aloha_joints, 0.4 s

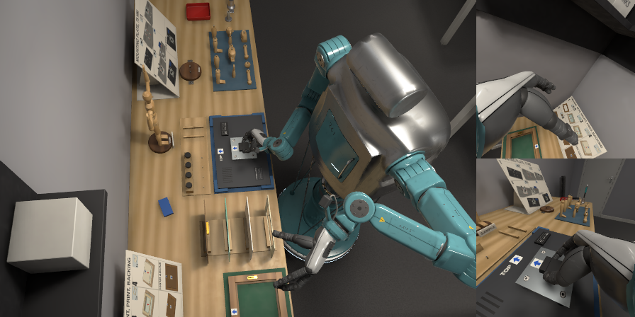R joints -5 14 -36 105 -43 -102 152, 332 -264 53, 56 -17 -81, -29 -96 0, 18, tips 15 24 124, 15 69 125, 7 45 63. L joints -16 120 45 125 65 -72 156, 510 310 609, 79 -37 -49, -37 -92 11, 96, tips 15 12 123, 21 -106 124, 4 -106 125. Torso joints 392. Base. Camera 705 472 1591, -19 -40 -90, -92 38 3
[-0.278, 2.095, 0.791, 2.179, 1.128, -1.250, 2.719, 1.00, 0.015, 0.012, 0.123, 0.021, -0.106, 0.124, 0.004, -0.106, 0.125, -0.091, 0.237, -0.626, 1.827, -0.744, -1.783, 2.647, 0.19, 0.015, 0.024, 0.124, 0.015, 0.069, 0.125, 0.007, 0.045, 0.063, 0.392, 0.000, 0.000, 0.000]

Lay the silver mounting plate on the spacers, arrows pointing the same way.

[-0.277, 2.094, 0.791, 2.180, 1.129, -1.251, 2.719, 1.00, 0.015, 0.012, 0.123, 0.021, -0.106, 0.124, 0.004, -0.106, 0.125, -0.099, 0.228, -0.615, 1.839, -0.758, -1.782, 2.631, 0.03, 0.016, 0.043, 0.119, 0.018, 0.050, 0.120, 0.007, 0.044, 0.063, 0.392, 0.000, 0.000, 0.000]
